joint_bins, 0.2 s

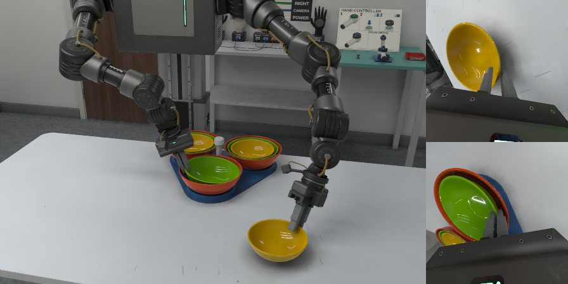R joints 69 -7 -109 81 -52 -12 -19, 389 127 81, -7 32 -94, 21 -92 -33, 3. L joints 55 48 -80 50 -43 11 139, 601 478 48, 34 -29 -90, -69 57 -44, 19. Torso joints 835. Base. Camera 1577 423 739, -89 -16 -42, -17 99 0

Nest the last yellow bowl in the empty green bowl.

128 128 128 128 128 128 128 43 128 127 128 127 128 129 128 0 128 128 128 128
